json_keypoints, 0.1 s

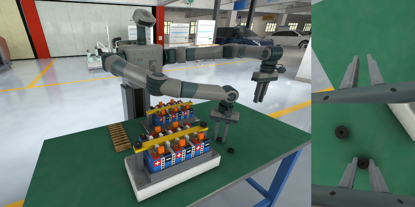R 692 137 16, 0 0 -100, -83 -56 0, 29. L 699 422 178, 0 0 -100, -27 -96 0, 21. Base. Camera 1095 -490 538, -79 45 -42, 50 86 -2
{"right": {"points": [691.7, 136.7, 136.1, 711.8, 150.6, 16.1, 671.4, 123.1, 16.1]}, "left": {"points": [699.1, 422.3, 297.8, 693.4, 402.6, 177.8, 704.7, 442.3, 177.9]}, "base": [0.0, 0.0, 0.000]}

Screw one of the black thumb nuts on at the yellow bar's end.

{"right": {"points": [691.2, 137.4, 146.8, 699.2, 143.0, 26.7, 682.6, 131.8, 26.8]}, "left": {"points": [699.2, 422.1, 297.7, 693.4, 402.3, 177.7, 704.8, 442.5, 177.8]}, "base": [0.0, -0.1, 0.000]}
